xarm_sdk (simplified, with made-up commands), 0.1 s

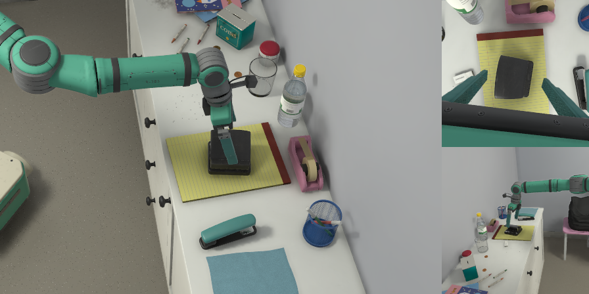R 869 165 101, 23 12 -96, 46 -89 0, 128. Camera 1237 -896 1539, -21 57 -80, 90 44 8
arm.set_servo_cartesian([869.4, 164.6, 101.2, 179.9, -15.2, 27.3])
arm.set_gripper_position(847)

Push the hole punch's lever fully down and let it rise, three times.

arm.set_servo_cartesian([866.4, 176.3, 119.1, 179.9, -15.3, 27.3])
arm.set_gripper_position(582)
